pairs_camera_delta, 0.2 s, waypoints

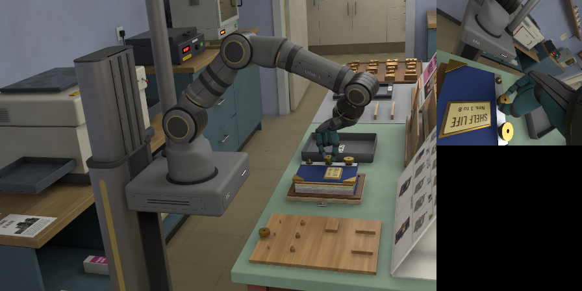R 280 26 1352, 10 94 34, -53 -23 81, 10, tips 12 23 104, 13 54 106, 6 38 53. Base. Camera 588, -10 -94 -34

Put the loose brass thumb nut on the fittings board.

position x=+0 y=-4 z=-1 rotation rx=-1.3 ry=-11.2 rz=-4.1 grip=-10 thumb thumb_x=+2 thumb_y=+13 thumb_z=-3 index index_x=+2 index_y=-14 index_z=-5 | base forward=+0 left=+0 turn_left=+0.0
